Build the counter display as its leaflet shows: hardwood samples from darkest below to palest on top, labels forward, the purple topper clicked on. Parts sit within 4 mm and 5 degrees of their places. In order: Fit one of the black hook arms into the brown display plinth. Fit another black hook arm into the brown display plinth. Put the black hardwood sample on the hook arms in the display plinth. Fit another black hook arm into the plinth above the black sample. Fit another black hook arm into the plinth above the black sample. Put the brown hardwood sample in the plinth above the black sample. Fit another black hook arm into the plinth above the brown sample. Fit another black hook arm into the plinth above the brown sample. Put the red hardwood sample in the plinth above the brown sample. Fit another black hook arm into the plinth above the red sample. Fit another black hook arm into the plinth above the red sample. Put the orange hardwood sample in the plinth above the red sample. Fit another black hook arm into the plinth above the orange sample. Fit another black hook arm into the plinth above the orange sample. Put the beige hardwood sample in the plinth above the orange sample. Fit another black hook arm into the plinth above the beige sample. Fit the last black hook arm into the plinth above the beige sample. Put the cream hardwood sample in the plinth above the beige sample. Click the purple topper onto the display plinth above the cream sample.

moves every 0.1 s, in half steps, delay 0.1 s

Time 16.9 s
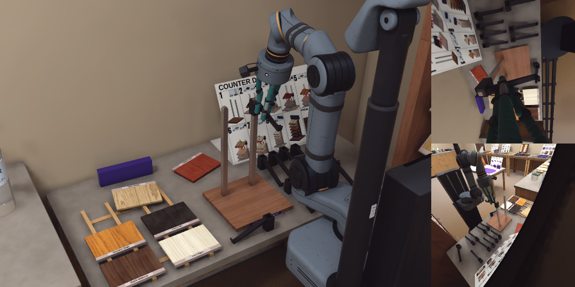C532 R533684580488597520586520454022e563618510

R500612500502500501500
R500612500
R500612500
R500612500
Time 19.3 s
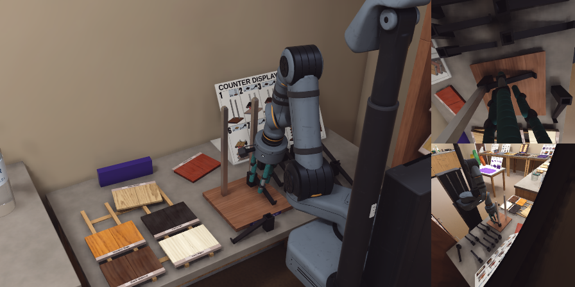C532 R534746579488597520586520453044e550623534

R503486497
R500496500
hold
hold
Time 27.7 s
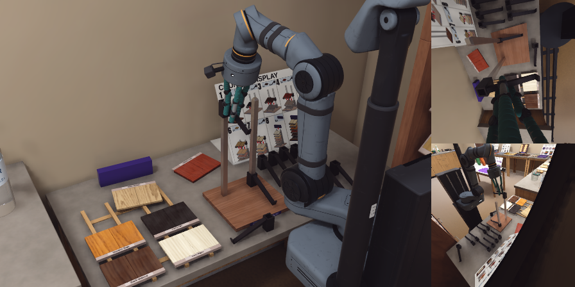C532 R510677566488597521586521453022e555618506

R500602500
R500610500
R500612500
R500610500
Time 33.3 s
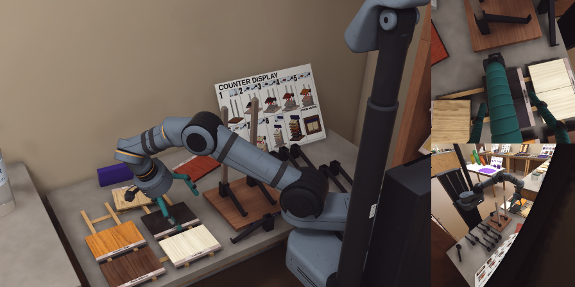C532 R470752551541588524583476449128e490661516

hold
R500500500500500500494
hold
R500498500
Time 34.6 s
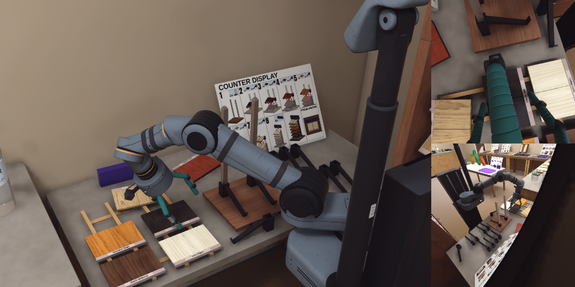C532 R470749551540588524583476449125e490660515

R537466488506502502500
R565474487507502503500
R589476487511500504500
R607480494512500507500
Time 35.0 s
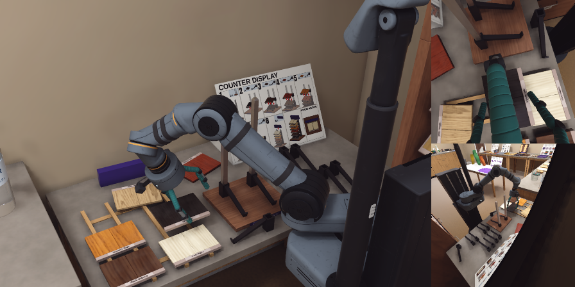C532 R478742549538588527583480448124e498647511

R618484505515500506500
R622490517513502505500
R620492527513502505500e573460483
R619494535513500505500e570468491
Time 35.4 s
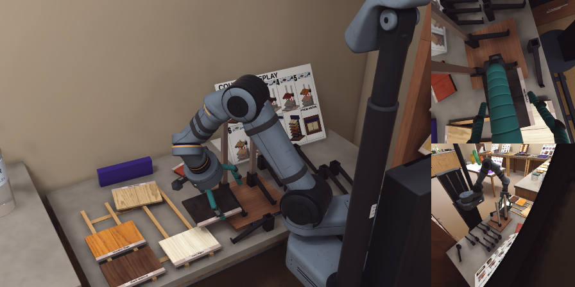C532 R506739552531587537584493447124e515631505

R613494541515500506500
R599496553515502506500
R585496558513502505500e546494509
R559496553511500504500e532506506
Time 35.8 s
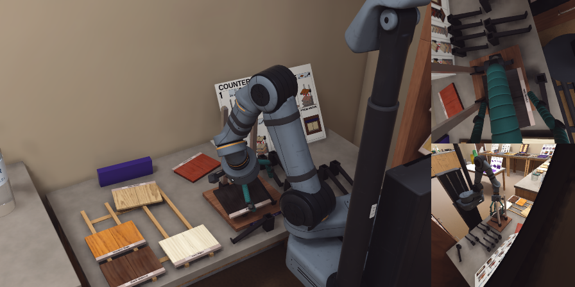C532 R529738562526585546584503446124e530625505

R535496542510500502500e518508505
R516496525e505508504
R504498512
hold
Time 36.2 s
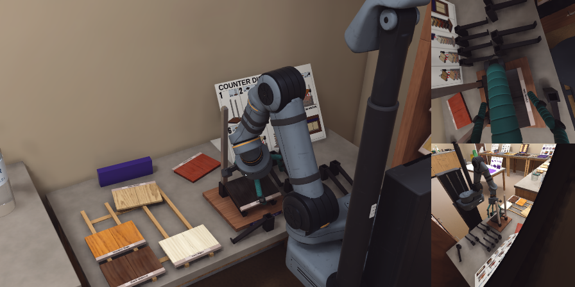C532 R535738569525583550584507447124e535626506

hold
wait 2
R499498502
hold
R499500502
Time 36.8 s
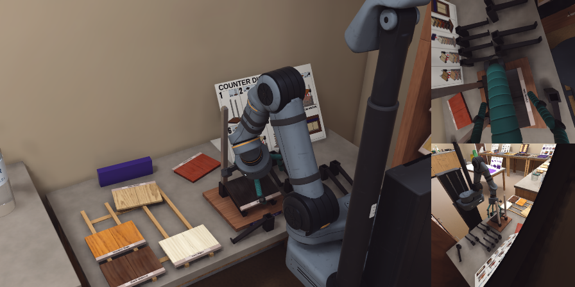C532 R535738569525583550584507447124e535626506

hold
hold
R499506504
R495512507497500501500
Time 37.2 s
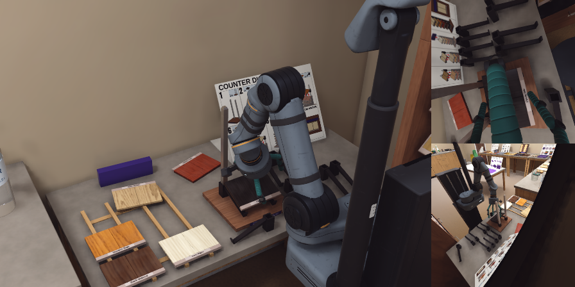C532 R535738569525583550584507447124e535626506

R493518508
R495522509
R499522504
R498516499
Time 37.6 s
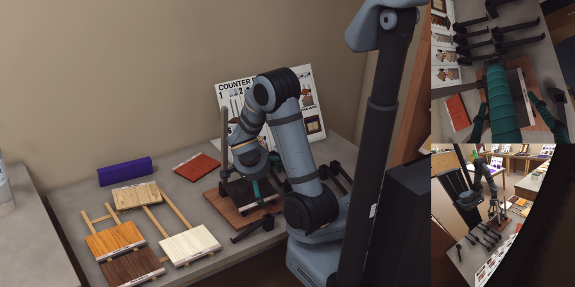C532 R534741571525584549584506446124e532628510

R499510497
hold
R500502500
hold
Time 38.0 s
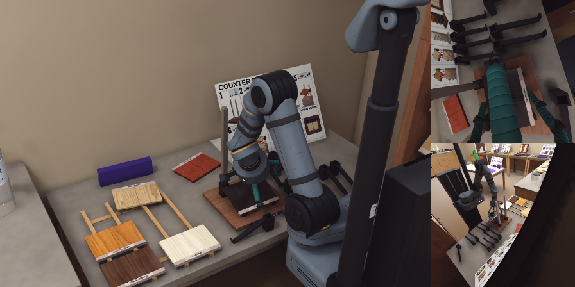C532 R534744571525583549584507447124e531630511

hold
R500500500500500500514
R500498500
hold
R501494498
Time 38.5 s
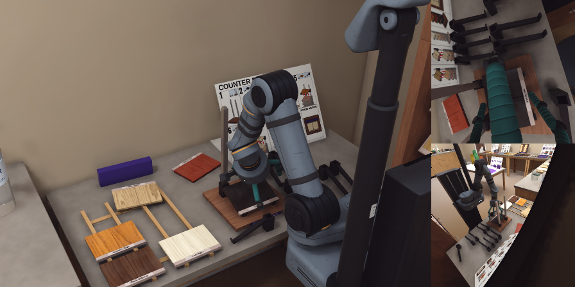C532 R534744571524584549584507447128e532630511

R504482495
R505472491
R506470490
R505474491
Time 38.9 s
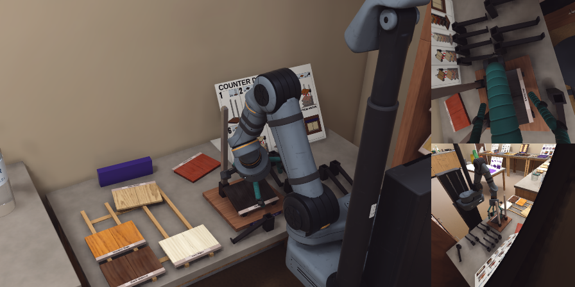C532 R535741570524584549584507447128e533628509

R502484494
hold
hold
hold
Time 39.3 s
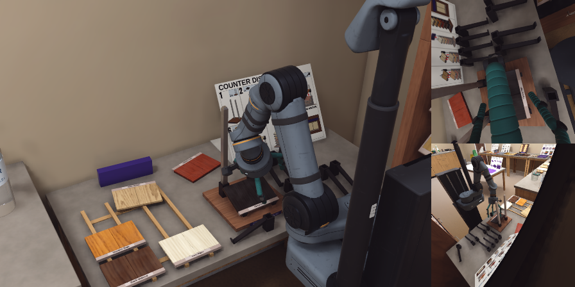C532 R536737569524584549584507447128e536625506

hold
hold
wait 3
R495500481497506501460
R489500462492514503460
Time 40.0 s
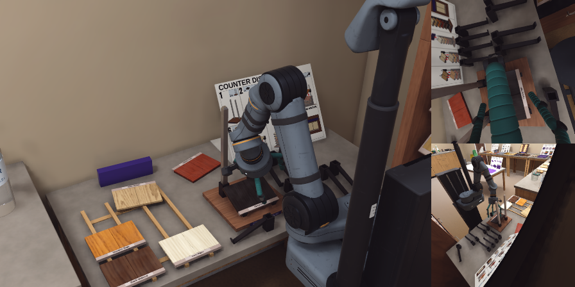C532 R535737568525584549584507446128e535625506

R484500440486522508460
R478502423481528510460
R473506408478532513460
R471510403477534515460
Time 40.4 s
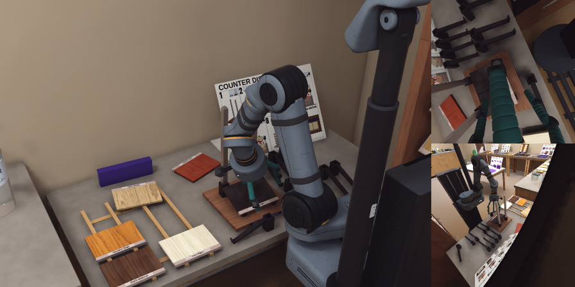C532 R532737554527590535573505432105e535623502

R472516410479534515460
R476522422482530514460
R482522442485522511460
R488516459488516508464
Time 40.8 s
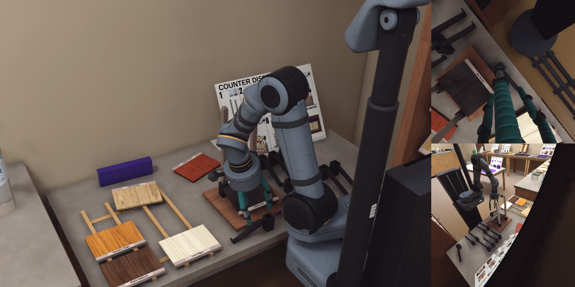C532 R526740535524596517555501416069e535622498

R493508478
R498502495497502503500
hold
hold
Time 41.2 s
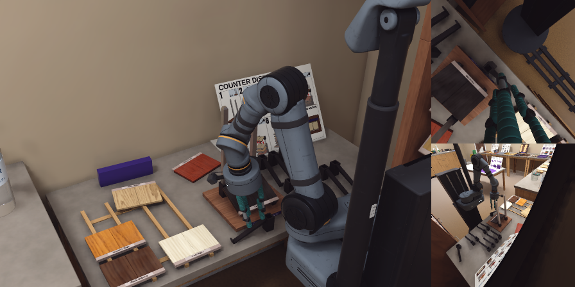C532 R525742531522597512550499414037e534623498

R506524502e490512509
R510546506e479524520
R512552509e478530524
R510546506
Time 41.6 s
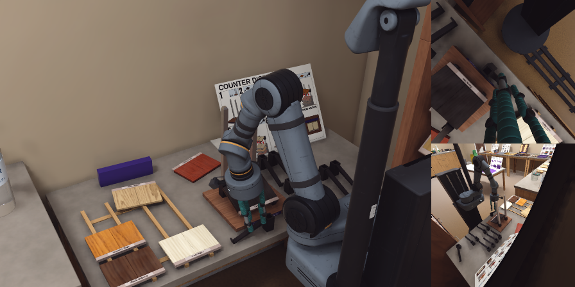C532 R527748532522597511550499414037e532625501

R506528502
R502512501502500501477
R502504501
R502504501
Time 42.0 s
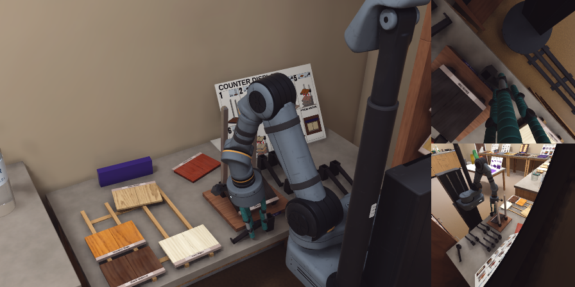C532 R528754533521597512550499414035e529629504

hold
hold
hold
hold
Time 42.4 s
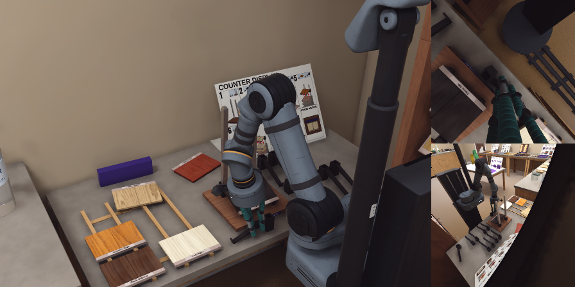C532 R528754533521597512550500414023e529629504

hold
R500476500
R500450500
R503428503500496500500
R506412511498488499500
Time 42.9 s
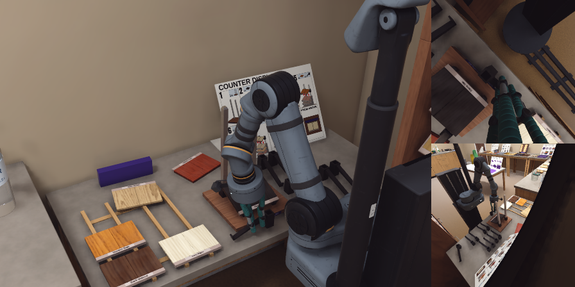C532 R528749533521597512550500414022e532626501

R511400528498472499500
R516394543498456499500
R520392548498448499500
R520392553501446498500
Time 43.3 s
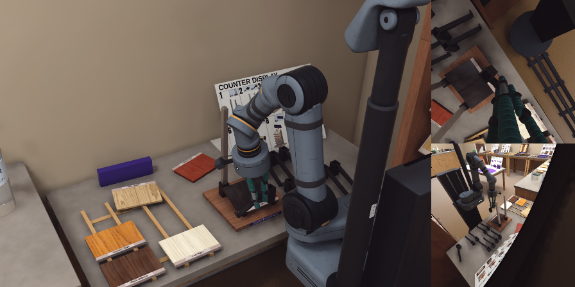C532 R530728539517597516567500425022e545619491

R520392553501444498500
R520390553499444497500e515502478
R522390555499444497500e495502490
R522392554501444498500e491500507
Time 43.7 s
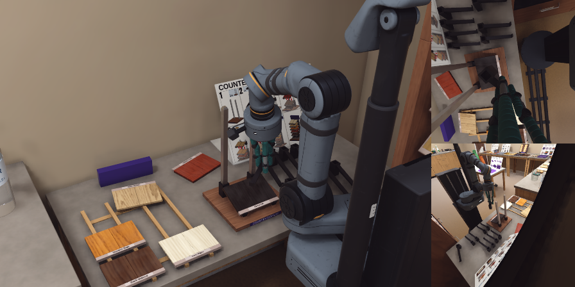C532 R534704550509597521591501459022e554618483

R522392555503444497500e493498523
R519394557501444498500
R516402558501444498500
R510410562500444500500
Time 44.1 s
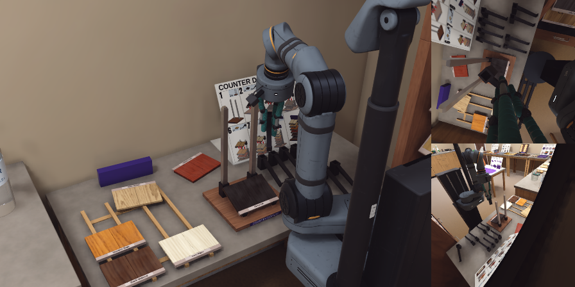C532 R538680561499597523600501500022e552618488

R503424563500446500500
R497442563500450500500
R489466556500460500500
R486488542502472501500
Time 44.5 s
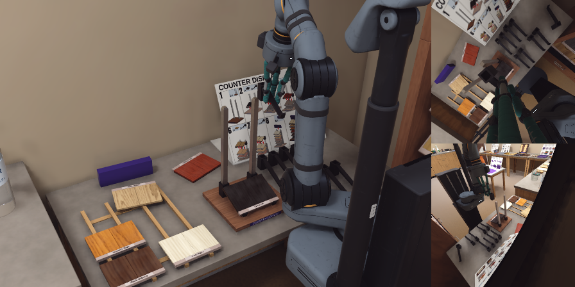C532 R538663574490597520592501539022e552618507

R491498522502486501500
R497498507502496501500
hold
hold
